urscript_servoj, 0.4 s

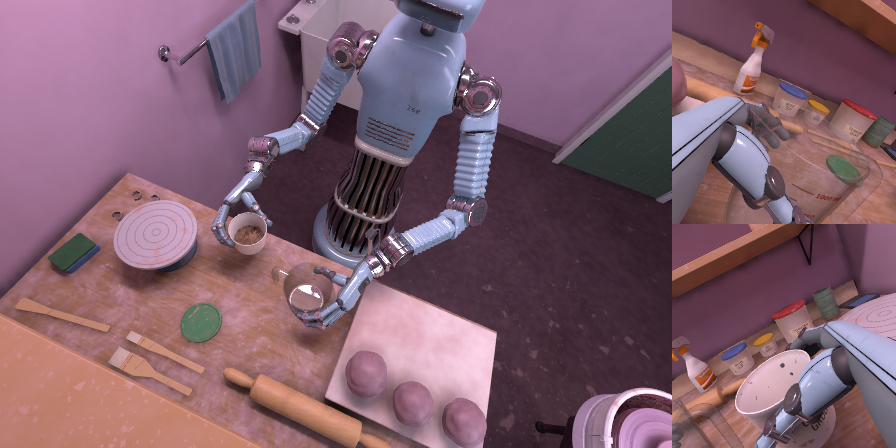R joints 5 14 14 117 37 -47 52, 566 -228 130, 45 80 -40, 88 -47 5, 92, tips 16 35 129, 24 144 127, 6 144 127, -11 142 123, -28 142 106. L joints 32 27 -31 91 31 -27 78, 636 -18 91, 8 -90 -43, -100 -8 0, 105, tips 16 -30 127, 25 -152 127, 6 -151 127, -11 -148 122, -28 -148 106. Torso joints 419. Camera 848 42 850, -49 -9 -87, -38 92 12
servoj([0.0924, 0.2489, 0.2423, 2.0425, 0.6435, -0.8143, 0.8992]) # right
rq_move(38) # right
set_thumb([0.016, 0.035, 0.129]) # right
set_index([0.024, 0.144, 0.127]) # right
set_middle([0.006, 0.144, 0.127]) # right
set_ring([-0.011, 0.142, 0.123]) # right
set_little([-0.028, 0.142, 0.106]) # right
servoj([0.5654, 0.4745, -0.5328, 1.5936, 0.5359, -0.4770, 1.3615]) # left
rq_move(6) # left
set_thumb([0.016, -0.030, 0.127]) # left
set_index([0.025, -0.152, 0.127]) # left
set_middle([0.006, -0.151, 0.127]) # left
set_ring([-0.011, -0.148, 0.122]) # left
set_little([-0.028, -0.148, 0.106]) # left
set_torso([0.419])

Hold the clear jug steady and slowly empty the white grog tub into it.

servoj([0.2835, 0.3378, 0.1475, 2.0041, 0.5213, -0.8891, 0.8246]) # right
rq_move(73) # right
set_thumb([0.016, 0.041, 0.130]) # right
set_index([0.024, 0.137, 0.129]) # right
set_middle([0.006, 0.141, 0.128]) # right
set_ring([-0.011, 0.140, 0.122]) # right
servoj([0.5654, 0.4756, -0.5330, 1.5941, 0.5382, -0.4764, 1.3615]) # left
rq_move(41) # left
set_thumb([0.016, -0.038, 0.128]) # left
set_index([0.024, -0.145, 0.129]) # left
set_middle([0.006, -0.147, 0.128]) # left
set_ring([-0.011, -0.145, 0.122]) # left
set_little([-0.027, -0.149, 0.106]) # left
